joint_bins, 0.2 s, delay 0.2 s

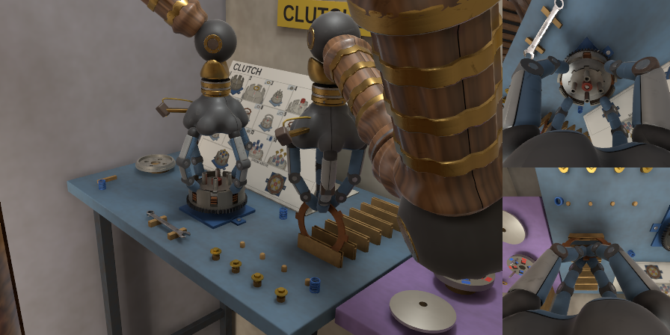R joints 28 27 -63 100 26 -112 14, 602 -54 932, -1 -1 -100, 87 49 -1, 1, tips 0 -9 177, 10 0 177, -1 11 178, -11 2 178. L joints 35 88 -129 95 83 -52 -44, 652 211 902, 0 1 -100, 28 96 1, 98, tips 0 58 179, 56 0 179, -1 -59 179, -56 1 178. Torso joints 514. Base. Camera -146 -354 1307, 80 48 -36, 52 -86 1

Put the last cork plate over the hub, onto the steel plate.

126 131 131 134 131 121 130 0 128 128 128 128 128 128 128 128 128 128 128 128 132 134 134 135 133 123 128 126 128 127 128 128 128 128 128 131 128 128 128 128 128 128 128 128
